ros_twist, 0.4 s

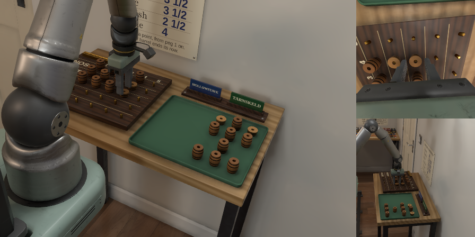R 475 90 916, 0 0 -100, -100 -5 0, 40. Base. Camera -352 -443 1526, 75 31 -59, 44 -89 9

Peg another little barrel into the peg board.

twist: {linear: {x: 0.002, y: -0.112, z: 0.071}, angular: {x: 0.00, y: 0.00, z: 0.00}}
gripper: {position: 0.046}
cmd_vel: {linear: {x: 0.000, y: 0.000}, angular: {z: 0.000}}
